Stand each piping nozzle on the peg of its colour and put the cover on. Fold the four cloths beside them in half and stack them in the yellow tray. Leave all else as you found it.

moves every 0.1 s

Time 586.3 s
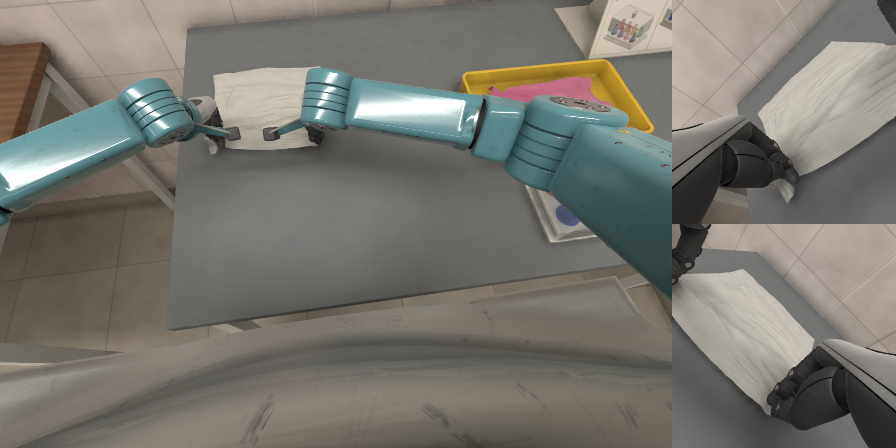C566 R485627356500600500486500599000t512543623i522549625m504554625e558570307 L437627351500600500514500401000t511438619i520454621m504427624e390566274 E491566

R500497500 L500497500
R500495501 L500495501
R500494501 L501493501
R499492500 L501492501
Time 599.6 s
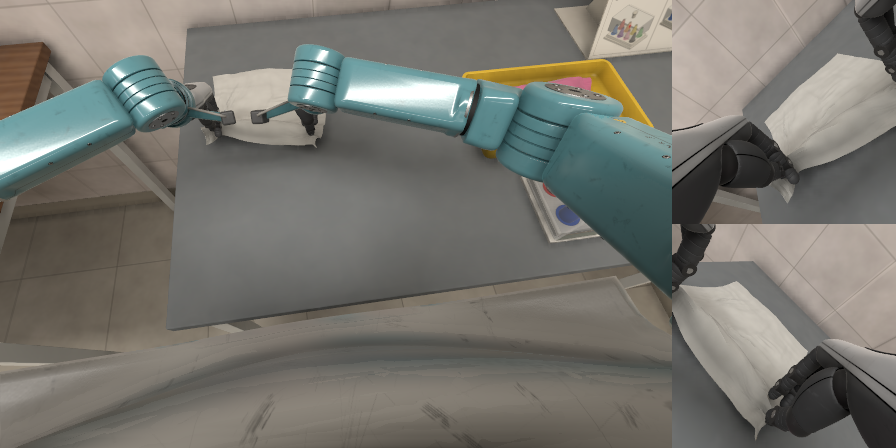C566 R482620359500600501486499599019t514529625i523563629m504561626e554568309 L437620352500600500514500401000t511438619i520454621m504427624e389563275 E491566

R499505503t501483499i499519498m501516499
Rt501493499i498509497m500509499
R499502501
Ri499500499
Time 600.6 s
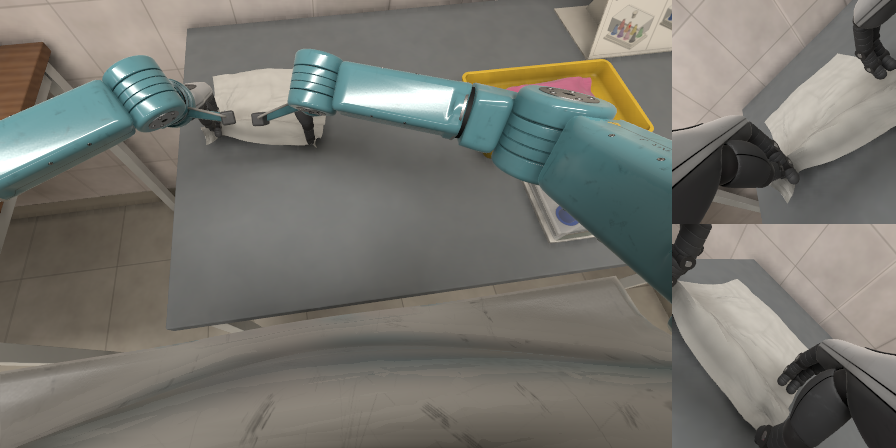C566 R481623360500600501486499599052t515513624i521580625m504580625e554569309 L437620352500600500514500401000t511438619i520454621m504427624e389563275 E491566

R499508500
R499510501
R500510501
R500509501
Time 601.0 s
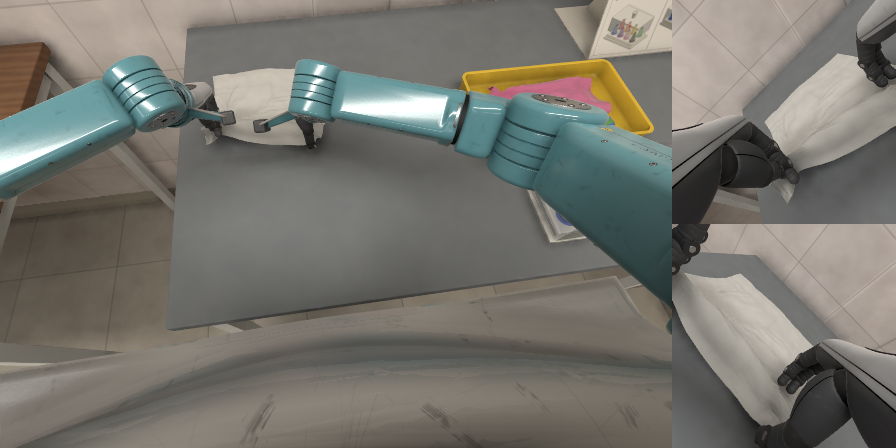C566 R481627360500600501486499599052t515513624i521580625m504580625e552570308 L437620352500600500514500401000t511438619i520454621m504427624e389563275 E491566

R499507500
R500505500
R500502500
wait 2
R500501500
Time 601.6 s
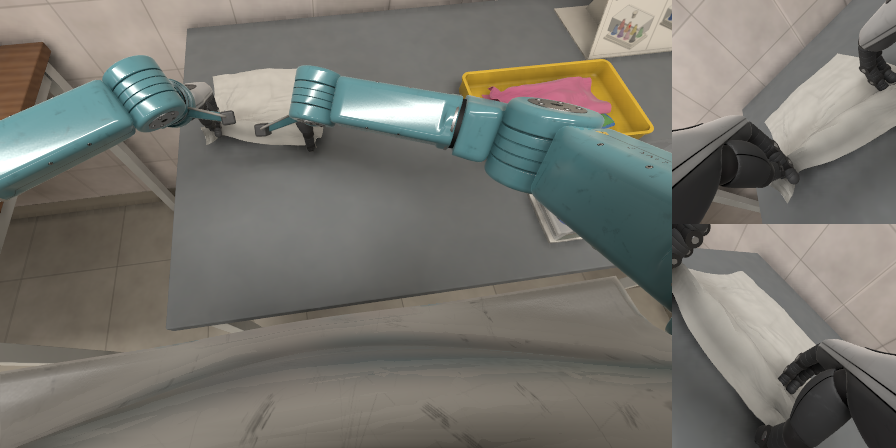C566 R481629360500600501486499599052t515513624i521580625m504580625e552571307 L437620352500600500514500401000t511438619i520454621m504427624e389563275 E491566

R500502500
R500503500
R500503500
R500503500
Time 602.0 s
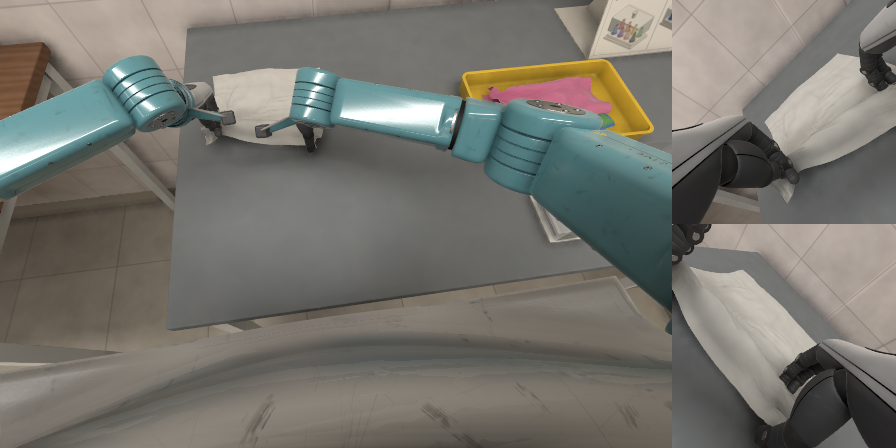C566 R481630360500600501486499599052t515513624i521580625m504580625e552571307 L437619352500600500514500401000t511438619i520454621m504427624e389563275 E491566

R500504500
hold
Ri501500500
Rm501501500
Ri501501500
Rt500500501
hold
Rm500501501
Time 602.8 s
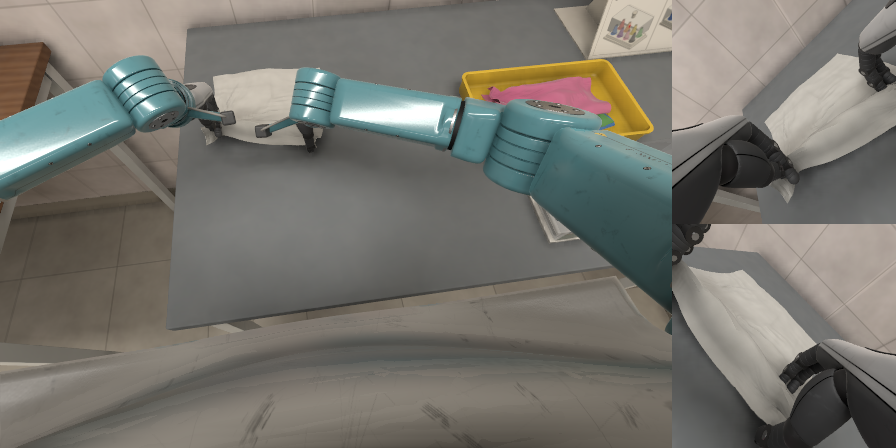C566 R481630360500600501486499599052t515513625i522581625m505580625e552571307 L437620352500600500514500401000t511438619i520454621m504427624e389563275 E491566

Rm500501501
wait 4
Rm500502501
hold
hold
Rm500502500
hold
Rt500500499
hold
hold
Rt500502500i499498500m500500501
Rt500505500i499495500m500496500
hold
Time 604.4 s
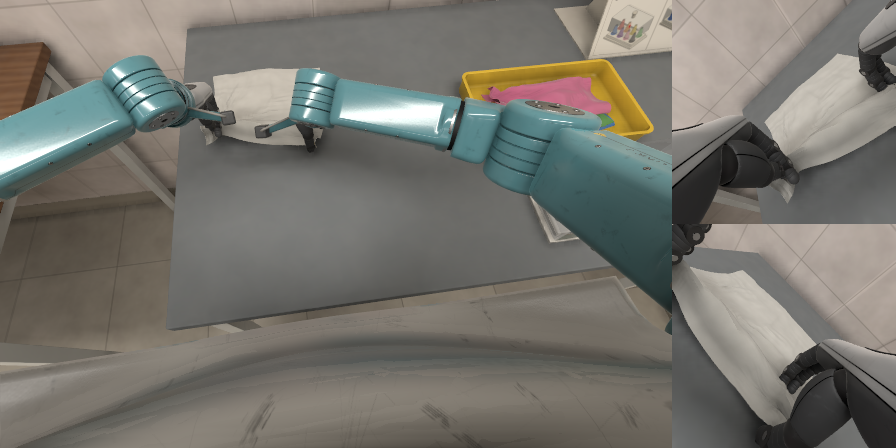C566 R481630360500600501486499599050t515514624i521578625m504580625e552571307 L437619352500600500514500401000t511438619i520454621m504427624e389563275 E491566

Ri500495500m500495500
Rt500505500i500495500
Ri500495500m500495500
Rt500505500i500495500m500495500
Ri500495500m500495500
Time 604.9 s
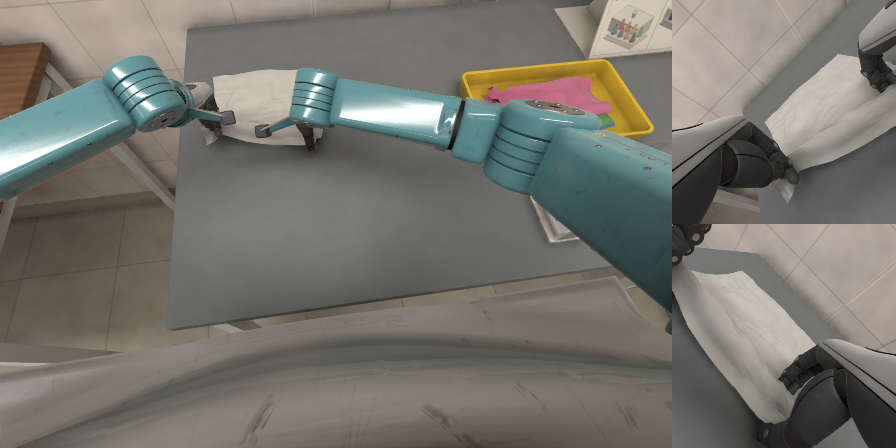C566 R481630360500600501486499599043t515517624i521574626m504576625e552571307 L437619352500600500514500401000t511438619i520454621m504427624e389563275 E491566

Ri500494500m500495500
Rt500505500i500494500m500495500
Ri500493500m500495500
Rt500504500i500498499m500495500
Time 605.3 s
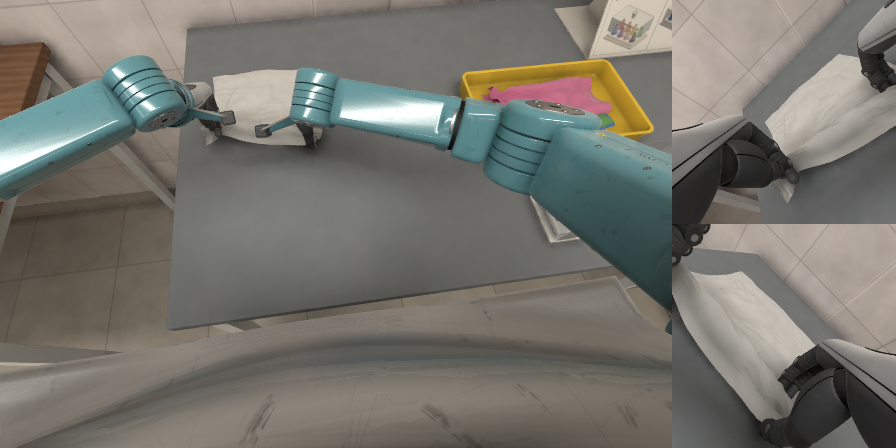C566 R481629361500600502486498599036t515521624i521572626m504571626e552571307 L437619352500600500514500401000t511438619i520454621m504427624e389563275 E491566

Rt500504500m500494500
Rt500504500m500494500
Rt500504500m500499499
R501505498t500504500m500499499
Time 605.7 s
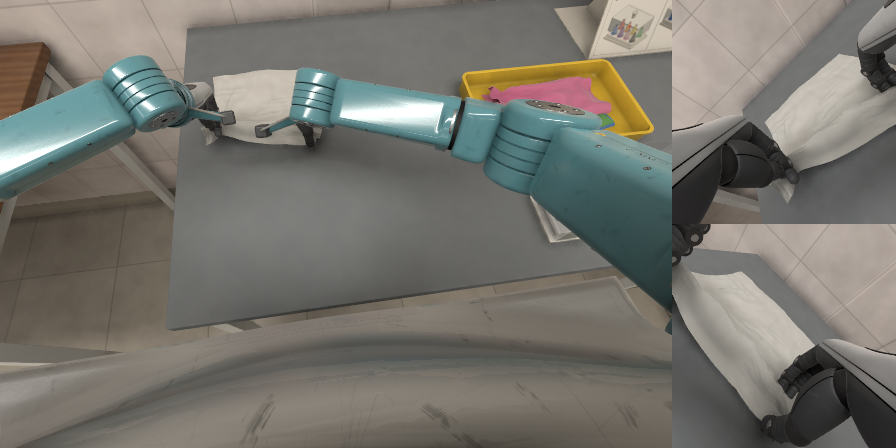C566 R481629361500600502486498599031t515525624i521571625m504570626e552571307 L437620352500600500514500401000t511438619i520454621m504427624e389563275 E491566

Rt500504500i500501500
Rt500504500
Rt500504500
Rt500504500m500499500
R501504500t501505500
hold
Rt501506500
Rt501507499
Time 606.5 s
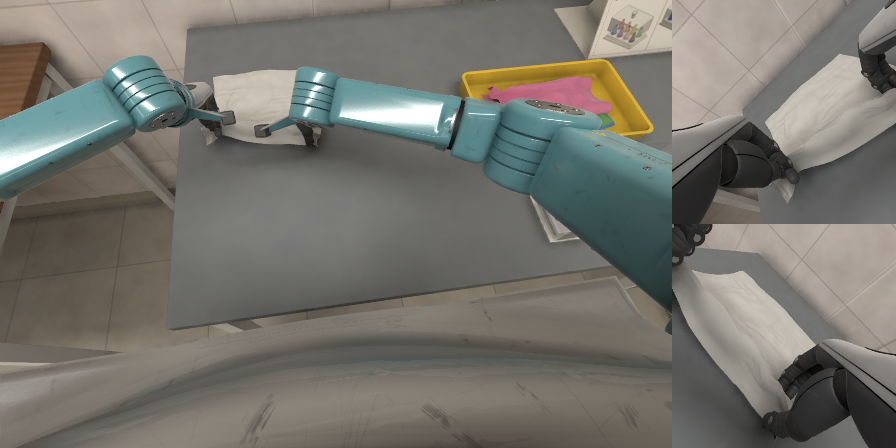C566 R481629360500600501486499599028t515528625i521572625m504571625e551571307 L437619352500600500514500401000t511438619i520454621m504427624e389563275 E491566

R501504501
R501503501t501508499
hold
hold
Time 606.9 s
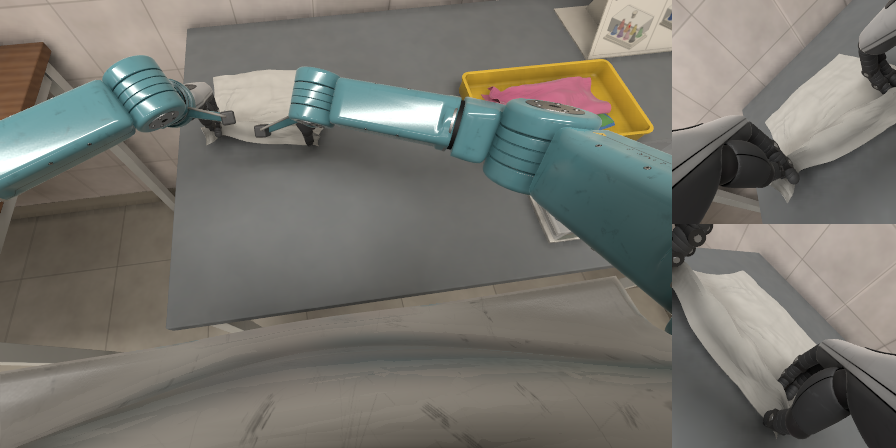C566 R481629360500600501486499599025t515531625i521572625m504570625e551571307 L437619352500600500514500401000t511438619i520454621m504427624e389563275 E491566

R501504501t501508499
hold
Rt501508499
Rt501508499
Rt501509499 L500501501
R502503502t501509499
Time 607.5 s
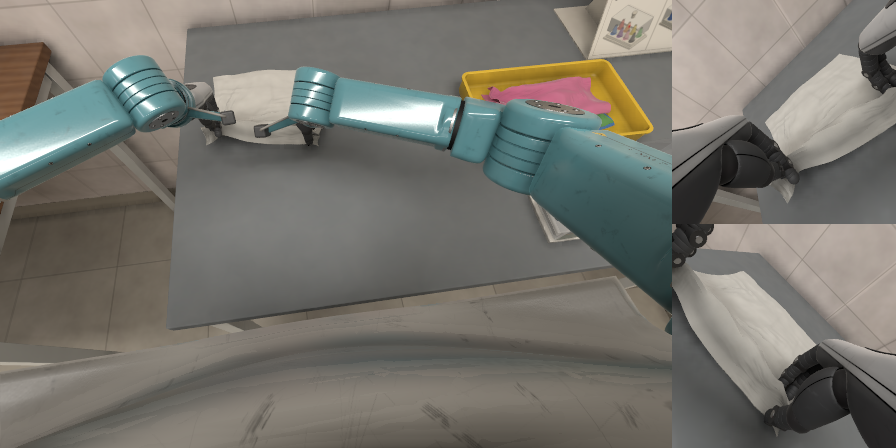C566 R480629360500600501486499599023t514533626i521572625m504570625e551571307 L437619352500600500514500401000t511438619i520454621m504427624e389563275 E491566

Rt501510498
Rt501512498
hold
hold
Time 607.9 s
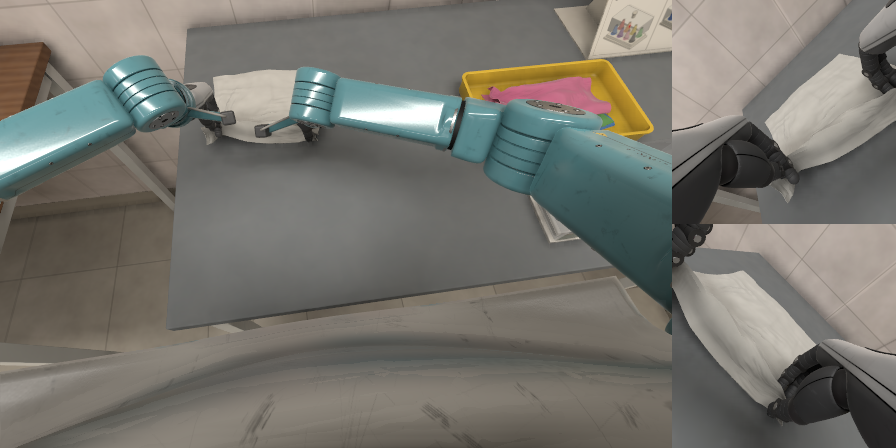C566 R481629360500600501486499599015t515541625i521572625m504570625e552571307 L437620352500600500514500401000t511438619i520454621m504427624e389563275 E491566

R501503501
hold
R501504501t501508496i500495499m500497499
Rt502520491i500487497m500493498
Rt504530483i499481494m500489496
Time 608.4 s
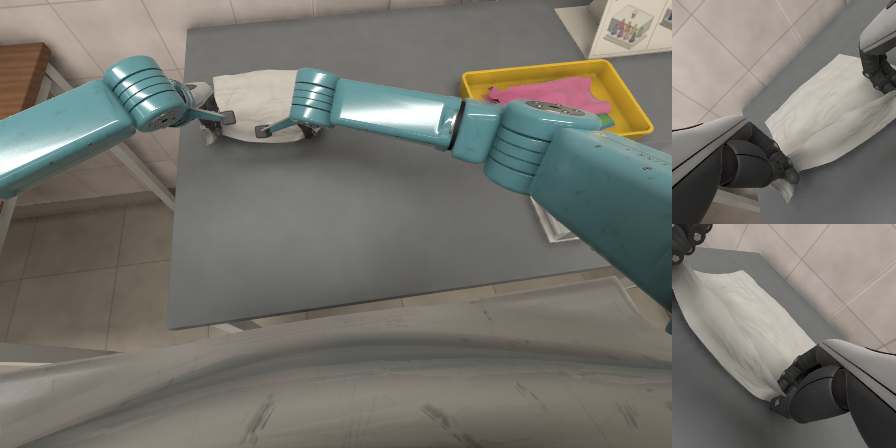C566 R481630360500600501486499599007t516547623i521569625m504569625e552571307 L437619352500600500514500401000t511438619i520454621m504427624e389563275 E491566

Rt503523487
hold
R501503500
R501504500
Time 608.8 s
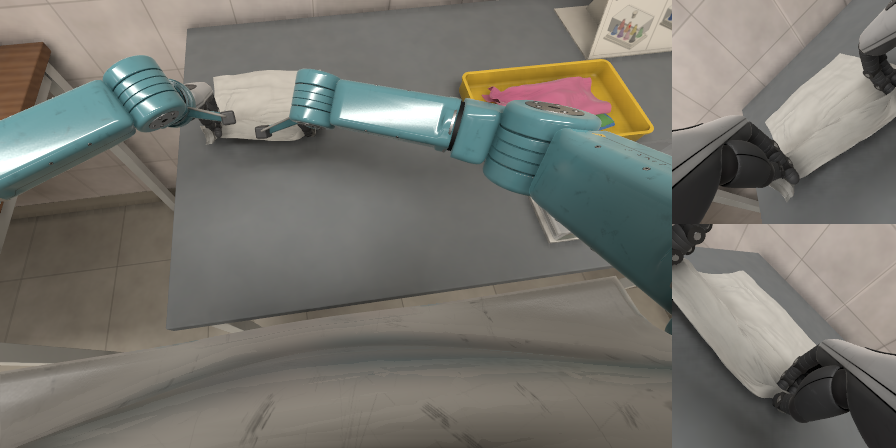C566 R481630360500600501486499599000t515552621i520567624m504567624e552571307 L437620352500600500514500401000t511438619i520454621m504427624e389563275 E491566

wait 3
R501505499
hold
hold
R501502499
R501500499498500499500
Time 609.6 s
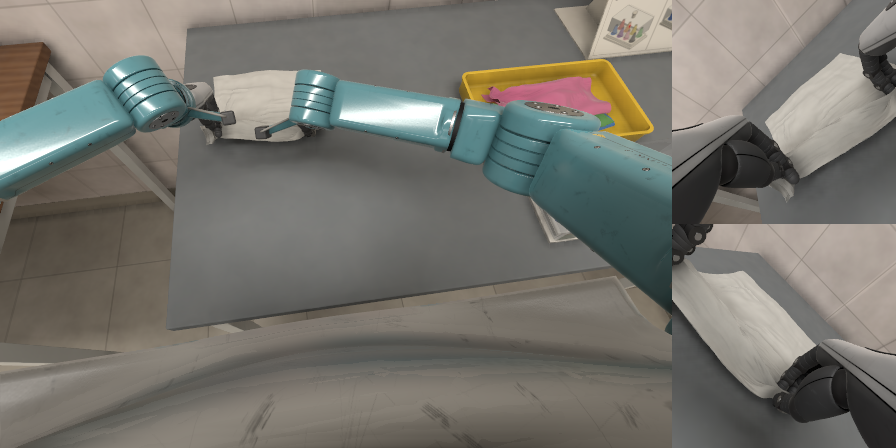C566 R481630360500600502486498599000t515552621i520567624m504567624e551572307 L437620352500600500514500401000t511438619i520454621m504427624e389563275 E491566

R502496499i500484495
R502492499
R501489499
R500489499
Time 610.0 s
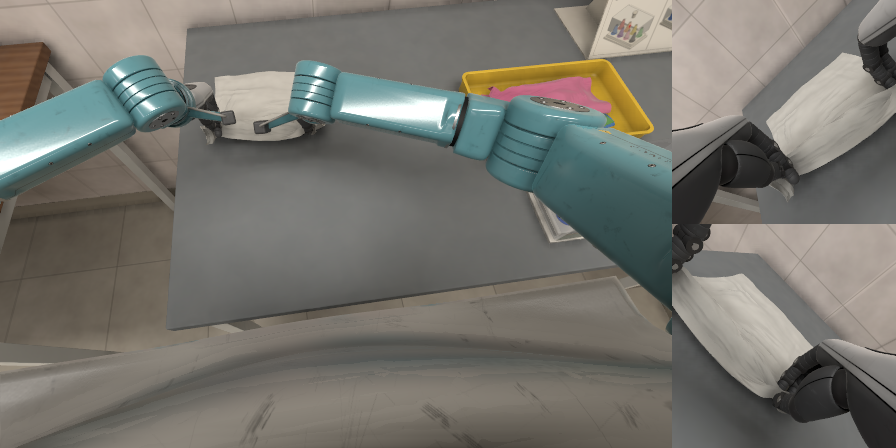C566 R481627360501600500486500599000t515552621i520567624m504566624e552571307 L437620352500600500514500401000t511438619i520454621m504427624e389563275 E491566

R501490500499500500500
R501490500
R501490499
R501490499
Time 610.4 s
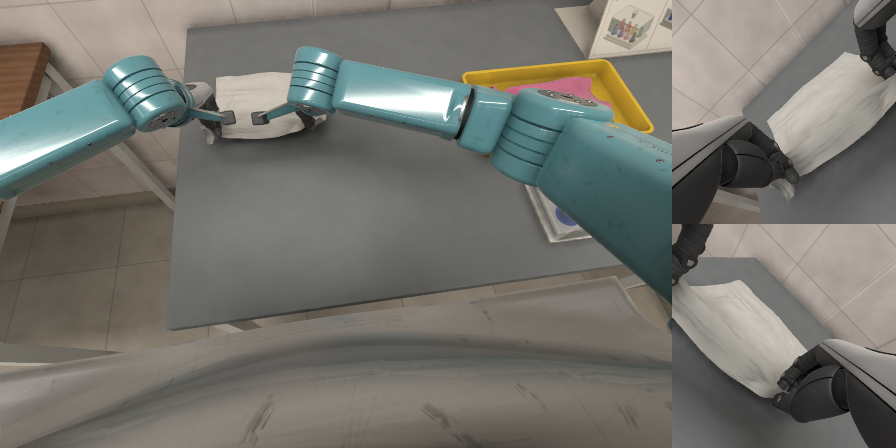C566 R481623359501600499486501599000t515552621i520567624m504566624e553569308 L437620352500600500514500401000t511438619i520454621m504427624e389563275 E491566

R501491499
R500492500
R500494500
R500496500499500500500
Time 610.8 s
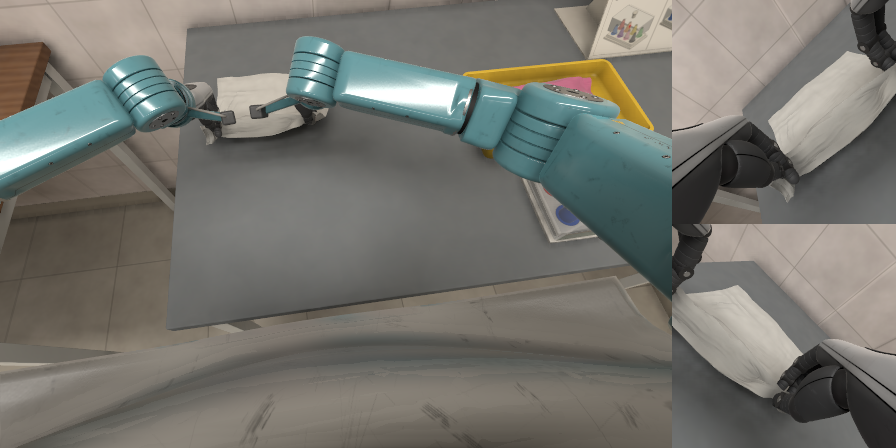C566 R482619359501600499486501599000t515552621i520567624m504566624e554568309 L437620352500600500514500401000t511438619i520454621m504427624e389563275 E491566

R500498500
hold
R500500499
hold
hold
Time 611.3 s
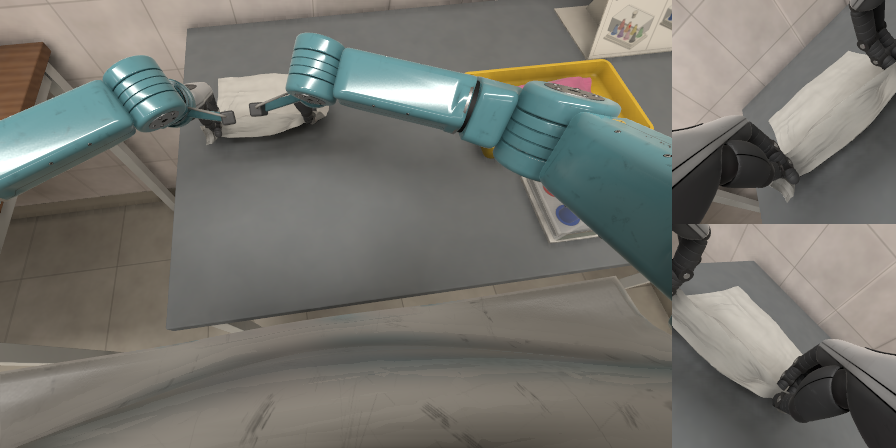C566 R482619359501600499486502599000t515552621i520567624m504566624e554568309 L437620352500600500514500401000t511438619i520454621m504427624e389563275 E491566

hold
R500494501 L500493501
R500486502 L500485502
R500477503501499500500 L500477503500501501500
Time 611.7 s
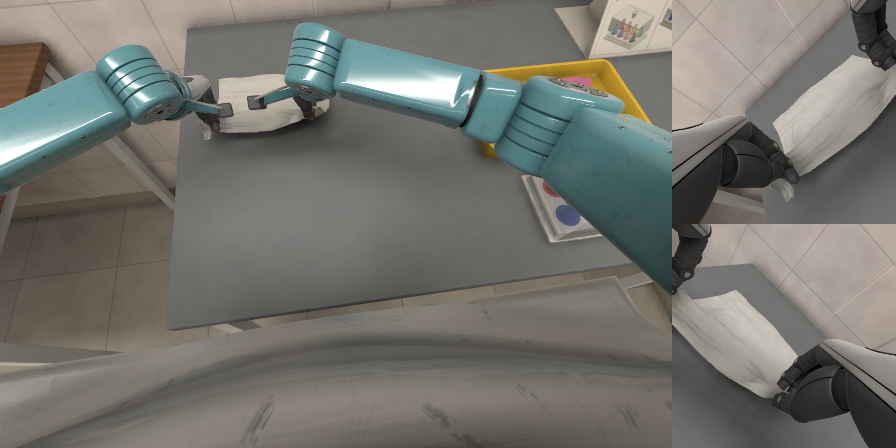C566 R482615359501600499486501599000t515552621i520567624m504566624e554567310 L437615352500600500514500401000t511438619i520454621m504427624e389562275 E491566

R501473503e504486507 L500473504
R501470504 L500470504500501500500
R501471504500499500500 L500469504500501500500
R501471503 L501469504500501500500e498483507
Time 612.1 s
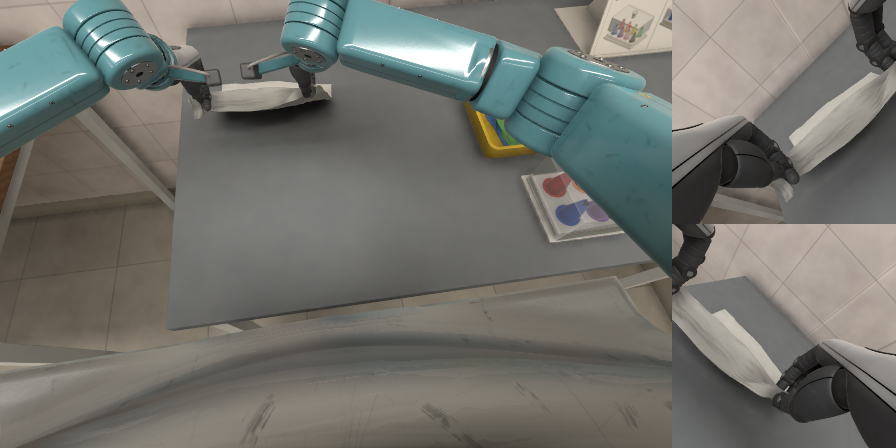C566 R482602361500600500484500599000t516552621i520567624m504566624e555561313 L437603354500600500512500401000t511438619i520454621m504427624e388557277 E491566

R502470503501499500500 L502470504500501500500
R503470502500499500500 L503470503
R504470502 L504470502499501500500
R505471501500499500500 L505469501499501500500
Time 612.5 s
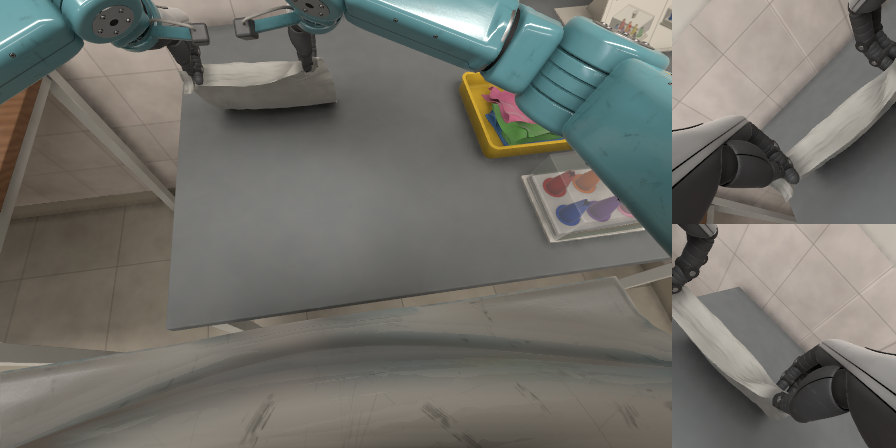C566 R483589362500600500483500599000t516552621i520567624m504566624e556555315 L439589355500600500511500401000t511438619i520454621m504427624e388551280 E491566

R506472500499499500500e506484505 L506470501499501500500
R508471499 L507470500499501500500
R509471499 L507470499
R509472498499499500500 L509470499499501500500
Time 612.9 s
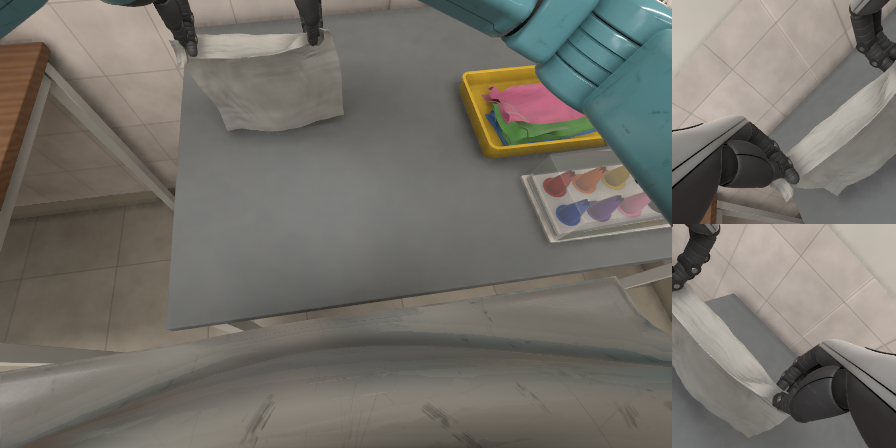C566 R487577361500600499482501598000t516552621i520567624m504566624e559549317 L442576355500600499510499400000t511438619i520454621m504427624e390545283 E491566

R511473497 L511472498
R515476495 L514474496499500500500e509485509
R519478494499500499500 L518476494499500500500e510484509
R522483492498500499500 L521481492499500500500
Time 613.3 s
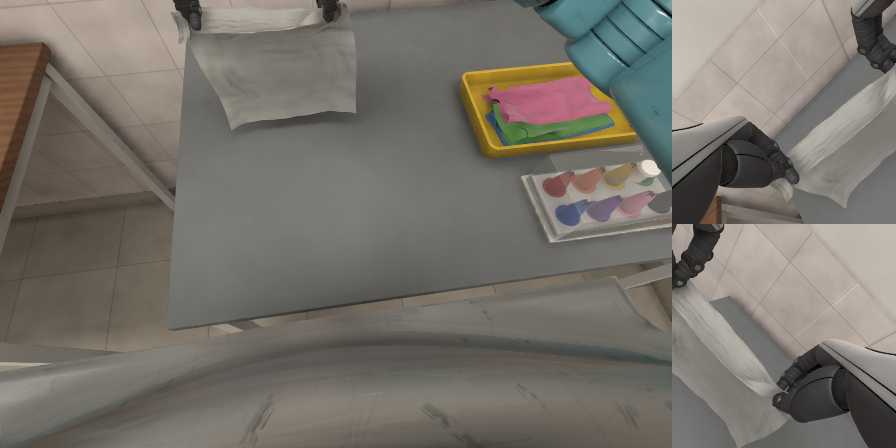C566 R493568360500600498482502598000t516552621i520567624m504566624e563545317 L447567353500600497509497400000t511438619i520454621m504427624e393539287 E491566

R524487490 L524486491
R526491490499500500500 L526489490499500500500
R527493489 L527491489
R527494489499500500500 L528494488499500500500
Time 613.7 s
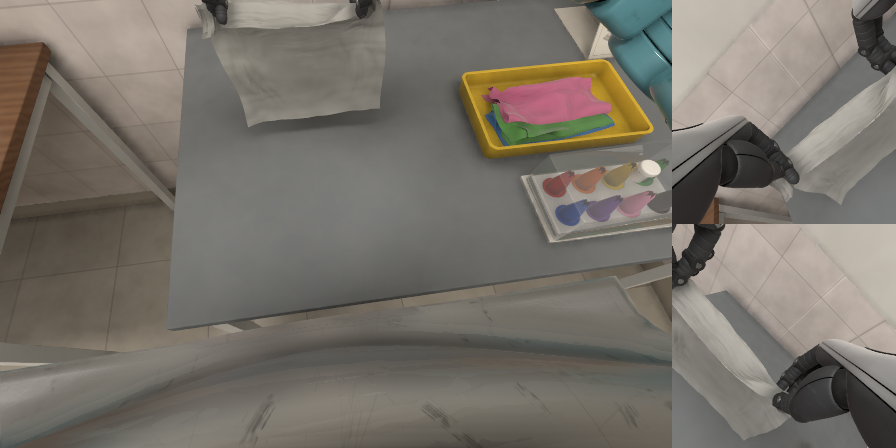C566 R505563354500600497482503598000t516552621i520567624m504566624e573544316 L459562349500600496509496400000t511438619i520454621m504427624e400536291 E491566

R526495489 L527495488
R524495490 L525495489
R521495491499500499500 L522495491
R515496493 L516496493499500500500
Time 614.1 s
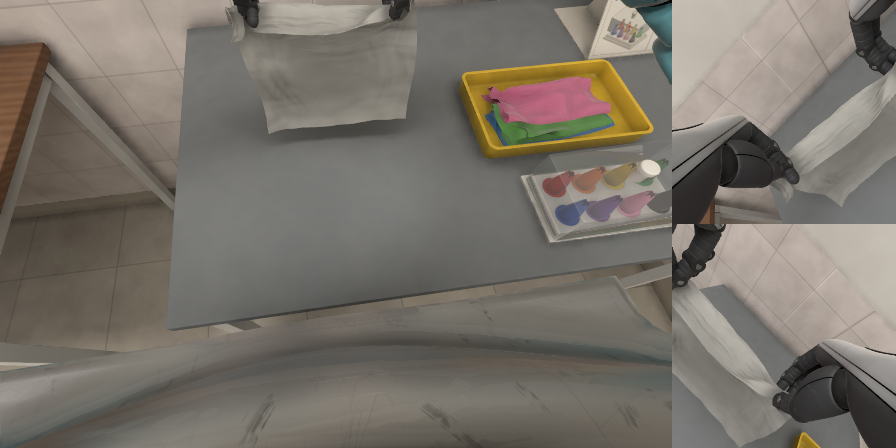C566 R515561350501600496481504598000t516552621i520567624m504566624e582544313 L470559344500600496509496400000t511438619i520454621m504427624e407535295 E491566

R510498495 L511498495
R506499498
L502500500
hold
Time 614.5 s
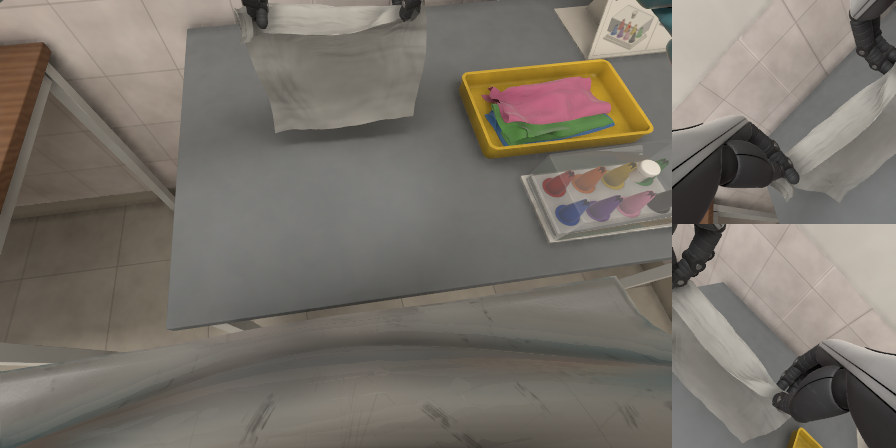C566 R517561350501600496481505598000t516552621i520567624m504566624e585544312 L472559343500600495509495401000t511438619i520454621m504427624e409534296 E491566

L500500500
hold
hold
hold
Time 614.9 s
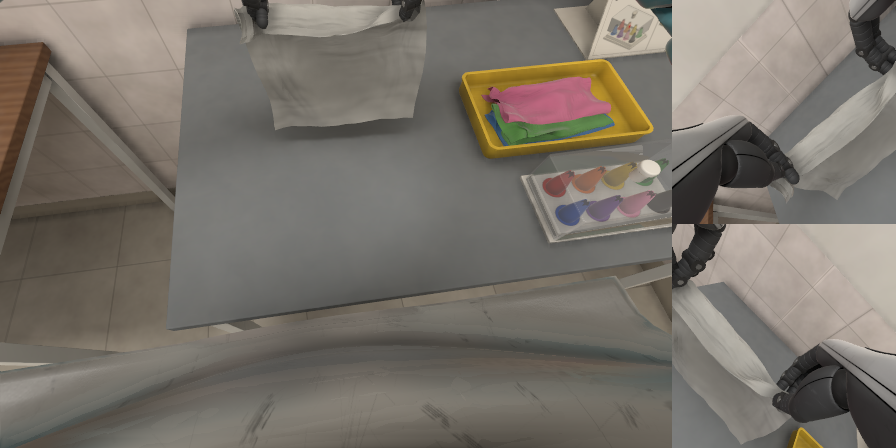C566 R517561350501600495481505598000t516552621i520567624m504566624e584544312 L472559343500600495509495401000t511438618i520454621m504427624e409534296 E491566

hold
hold
hold
hold
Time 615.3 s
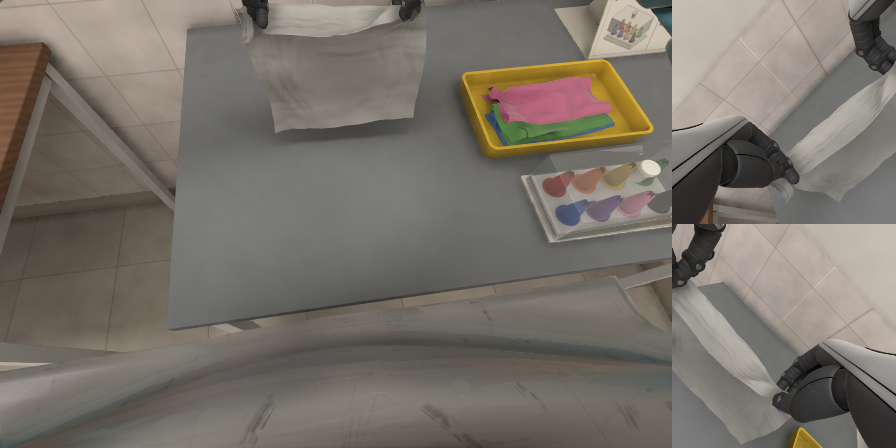C566 R517561350501600495481505598000t516552621i520567624m504566624e584544312 L472559343500600495509495401000t511438619i520454621m504427624e409534296 E491566

hold
hold
hold
B500495500
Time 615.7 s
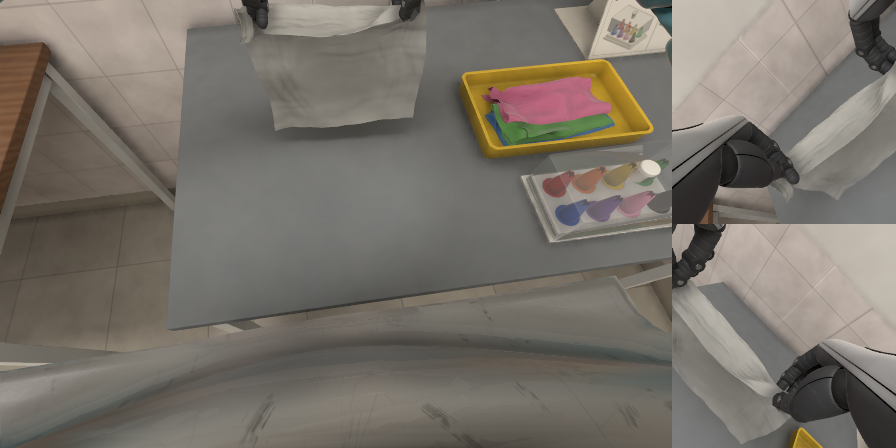C566 R517561350501600496481505598000t516552621i520567624m504566624e584544312 L472559343500600495509495401000t511438618i520454621m504427624e409534296 E491566

B500487500
B500478501
B500470501
B500462501
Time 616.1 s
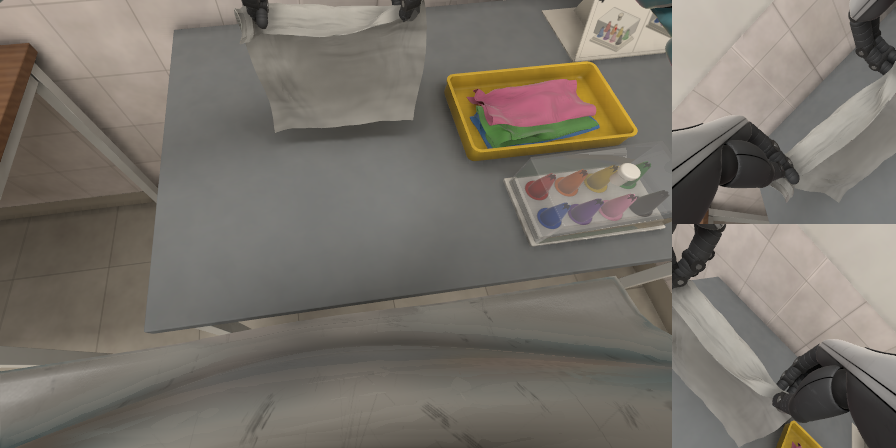C566 R517561350501600496482505598000t516552621i520567624m504566624e583544311 L472559343500600495509495401000t511438619i520454621m504427624e408534296 E491566

B500455501
B499449501
B499443501
B500439502
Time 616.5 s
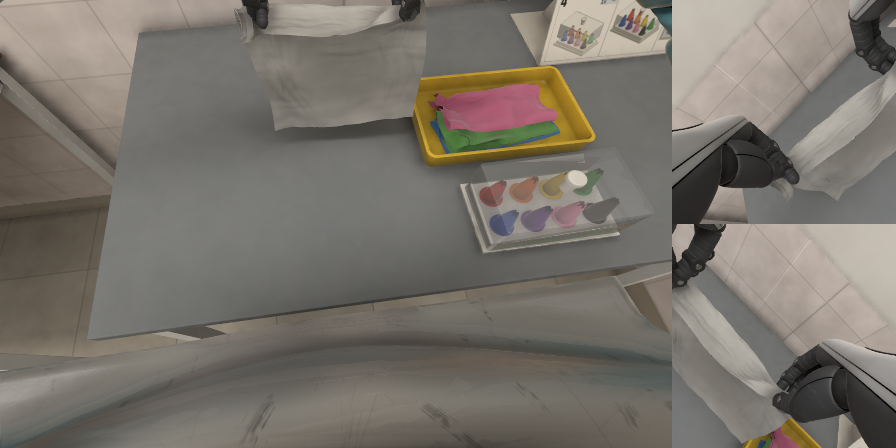C566 R517561350501600496482505598000t516552621i520567624m504566624e581544311 L472559343500600495509495401000t511438619i520454621m504427624e406534296 E491566

B500436502
B500434502
B500432502
B499433501
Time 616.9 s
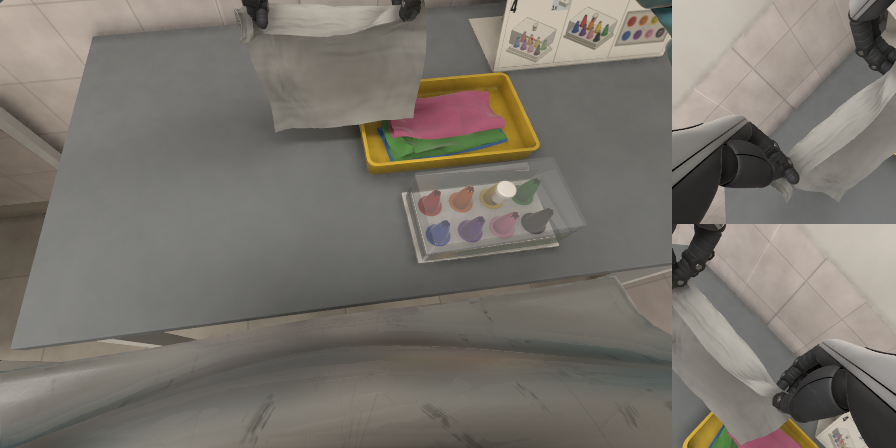C566 R517561350501600496482505598000t516552621i520567624m504566624e585544312 L472559343500600495509495401000t511438618i520454621m504427624e410534296 E491566

B499434501
B500437502
B500441502
B500445501
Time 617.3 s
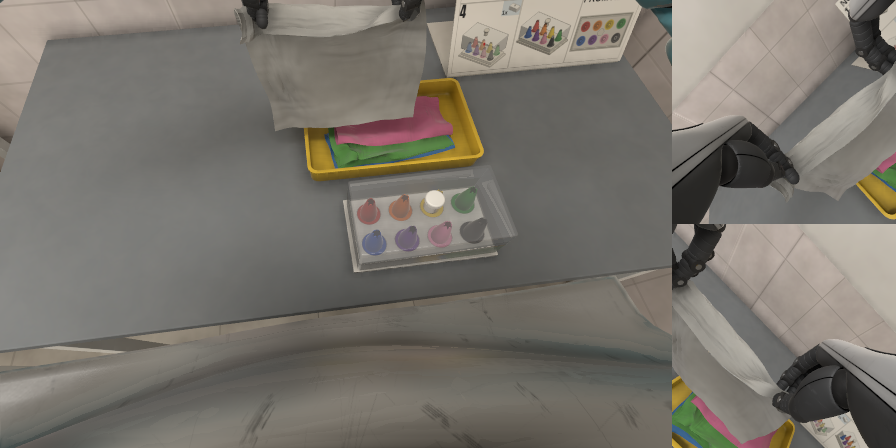C566 R517561350501600495481505598000t516552621i520567624m504566624e581544311 L472559343500600495509495401000t511438618i520454621m504427624e406534295 E491566

B500451501
B500457501
B499465501
B499473501
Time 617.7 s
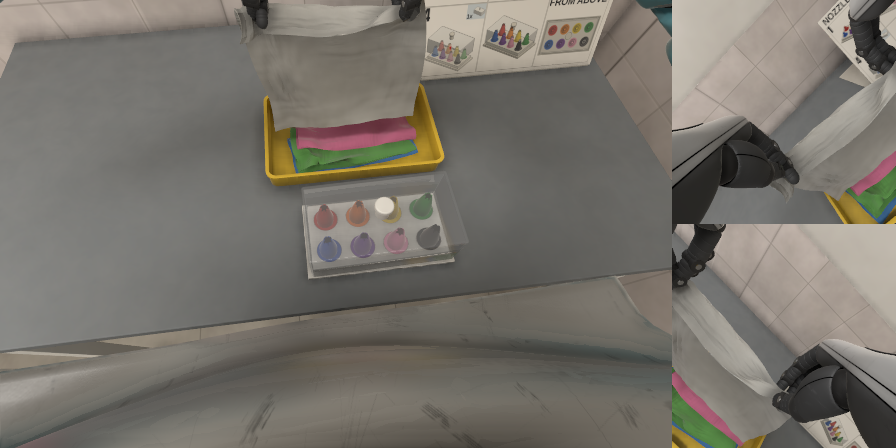C566 R517561350501600495481505598000t516552621i520567624m504566624e583544311 L472559343500600495509495401000t511438618i520454621m504427624e408534296 E491566

B500481501
B500490500
hold
R498500499
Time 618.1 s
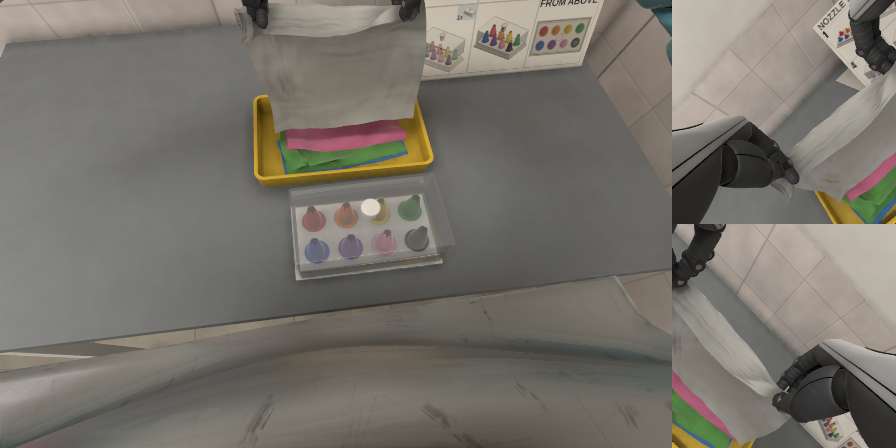C566 R517561350501600495481505598000t516552621i520567624m504566624e584544311 L472559343500600495509495401000t511438619i520454621m504427624e409534296 E491566

hold
hold
hold
hold
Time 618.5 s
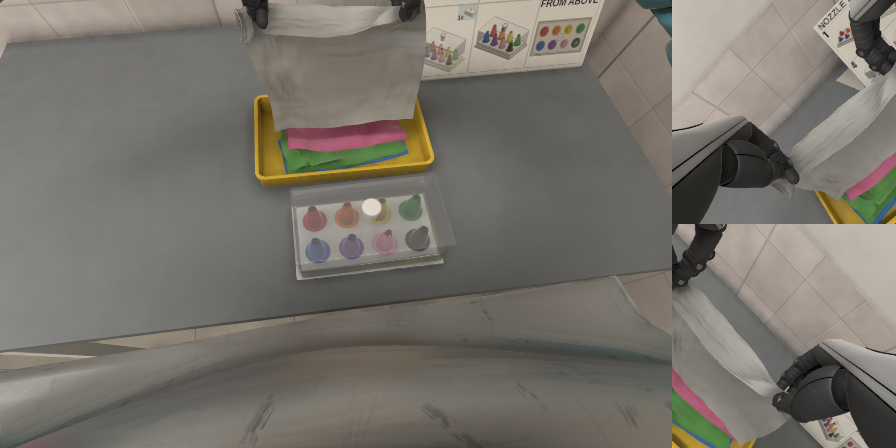C566 R517561349501600495482505598000t516552621i520567624m504566624e584544312 L472559343500600495509495401000t511438618i520454621m504427624e409534296 E491566

hold
hold
hold
hold
